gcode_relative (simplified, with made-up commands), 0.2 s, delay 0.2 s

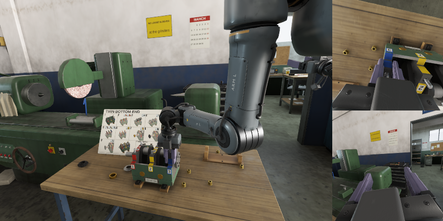R 535 -207 1333, 97 16 19, 14 -98 10, 80. L 337 436 939, 1 0 -100, 27 96 1, 22. Base. Camera -355 419 1370, 96 3 -28, 2 -100 -5

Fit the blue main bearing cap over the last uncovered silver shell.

T2 G91 G1 X0.0 Y0.0 Z0.0 A0.0 B0.0 C0.0 S33.9
